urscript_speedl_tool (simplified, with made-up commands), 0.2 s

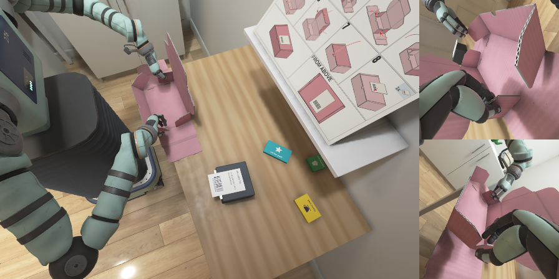R -171 681 328, 29 94 18, -6 -17 98, 18, tips 12 24 104, 18 54 105, 3 55 105. L -198 715 599, 34 93 14, -36 0 93, 0, tips 13 -31 103, 17 -40 104, 4 -43 105. Base. Camera 1506, 1 92 39, 100 -1 0

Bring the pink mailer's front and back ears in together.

right: speedl(in_tool([0.102, -0.141, 0.009, -0.14, 0.07, 0.78]), a=5)
right: rq_move(212)
right: set_thumb([0.000, 0.000, 0.000])
right: set_index([0.000, 0.000, 0.000])
right: set_middle([0.000, -0.005, 0.000])
left: speedl(in_tool([0.000, -0.002, -0.001, 0.00, 0.00, 0.00]), a=5)
left: rq_move(255)
left: set_thumb([0.000, 0.000, 0.000])
left: set_index([0.000, 0.000, 0.000])
left: set_middle([0.000, 0.000, 0.000])
set_base([0.000, 0.000, 0.00])
